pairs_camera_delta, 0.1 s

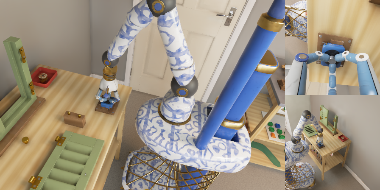R -175 25 1086, -15 72 68, -84 -46 29, 15, tips 0 -16 131, 13 7 132, -13 8 132. Base. Camera 823, 14 -72 -68

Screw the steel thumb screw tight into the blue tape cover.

position x=+0 y=+0 z=+0 rotation rx=-4.3 ry=+20.4 rz=+19.5 grip=-14 thumb thumb_x=+0 thumb_y=+5 thumb_z=-3 index index_x=-8 index_y=-4 index_z=-5 middle middle_x=+8 middle_y=-5 middle_z=-5 | base forward=+0 left=+0 turn_left=+0.0
